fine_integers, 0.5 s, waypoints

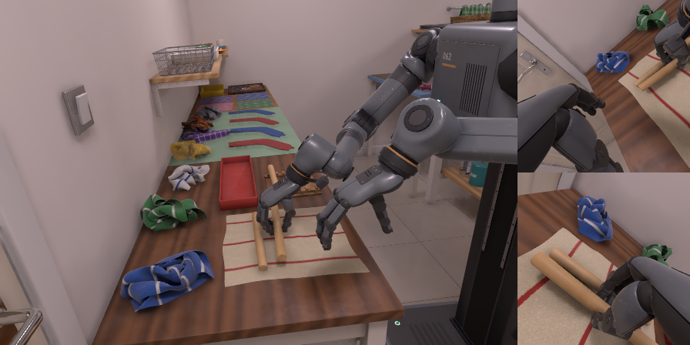R 585 51 839, 0 0 -100, 100 2 0, 17, tips 17 30 124, 25 63 124, 6 63 124, -14 62 121. L 456 269 962, -1 1 -100, -100 1 1, 96, tips 17 13 122, 29 -106 123, 6 -107 125, -18 -107 121. Base. Camera 632 783 1325, -1 -91 -41, -100 5 -8
58472,5097,83881,-21962,-22421,-11,1667,1683,3003,12378,2499,6331,12446,560,6309,12438,-1394,6229,12131,45634,26882,96205,22105,-22313,-180,9600,1694,1265,12196,2906,-10601,12348,560,-10694,12458,-1799,-10699,12101,0,0,0

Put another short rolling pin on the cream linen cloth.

58429,5119,82506,-21952,-22428,-32,220,1778,4600,11935,2400,5560,12209,560,5847,12274,-1403,5940,12052,45629,26877,96205,22106,-22314,-180,9600,1694,1266,12196,2906,-10600,12348,560,-10693,12458,-1799,-10699,12101,0,0,0
